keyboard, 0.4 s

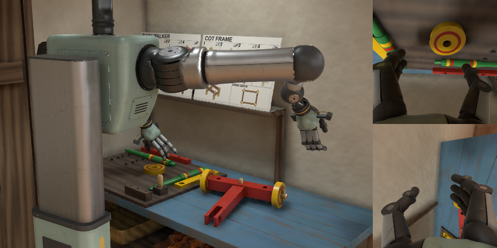R 476 428 1607, 55 76 35, -44 62 -65, 65, tips 0 -42 145, 23 41 147, 0 41 147, -23 41 147. L -130 611 2051, 31 91 29, -69 0 72, 116, tips 0 67 145, 23 -66 147, 0 -66 147, -23 -102 129. Base. Camera 731, 0 23 97, 100 0 0

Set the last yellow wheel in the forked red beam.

L> a18 f41 w24 k1 q3 j1
